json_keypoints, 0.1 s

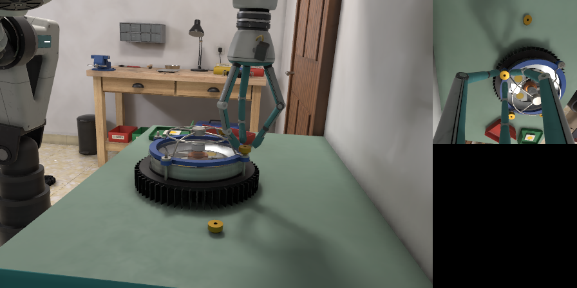R 633 -258 114, 0 1 -100, -94 34 0, 28, tips 0 -21 199, 18 10 199, -18 10 199. Base. Camera 612 -910 294, -5 96 -28, 100 7 4
{"arm": {"points": [633.2, -258.6, 233.5, 655.6, -266.2, 113.5, 610.4, -249.6, 113.6], "thumb": [0.0, -20.6, 199.2], "index": [18.0, 10.1, 199.5], "middle": [-17.5, 10.3, 199.5]}, "base": [0.0, 0.0, 0.000]}

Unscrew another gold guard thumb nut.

{"arm": {"points": [633.3, -258.3, 234.8, 646.2, -278.2, 114.8, 620.2, -237.7, 114.9], "thumb": [0.0, -20.6, 199.1], "index": [17.9, 10.0, 199.4], "middle": [-17.6, 10.4, 199.4]}, "base": [0.1, 0.0, 0.000]}
